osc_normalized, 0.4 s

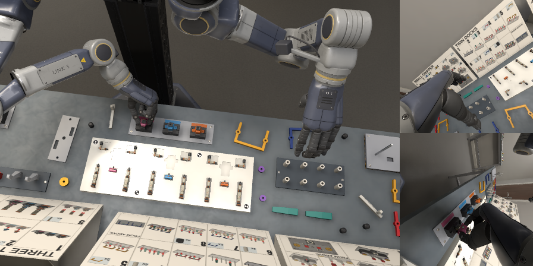R 249 84 55, 60 0 -80, -19 97 -14, 7, tips 16 32 124, 15 62 125, 7 45 63, -10 43 56, -22 41 51. L 309 480 281, 0 0 -100, -100 0 0, 96, tips 15 12 123, 21 -106 124, 4 -106 125, -13 -107 122, -28 -104 102. Base. Camera 628 273 1006, -36 -2 -93, -12 99 2

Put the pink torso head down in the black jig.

[0.011, 0.006, -0.011, -0.009, 0.003, 0.005, 1.00, 0.000, 0.000, 0.000, 0.000, 0.000, 0.000, 0.000, 0.000, 0.000, 0.000, 0.000, 0.000, 0.000, 0.000, 0.000, 0.000, 0.000, 0.000, 0.000, 0.000, 0.000, -1.00, 0.000, 0.000, 0.000, 0.000, 0.000, 0.000, 0.000, 0.000, 0.000, 0.000, 0.000, 0.000, 0.000, 0.000, 0.000, 0.000, 0.000, 0.000]
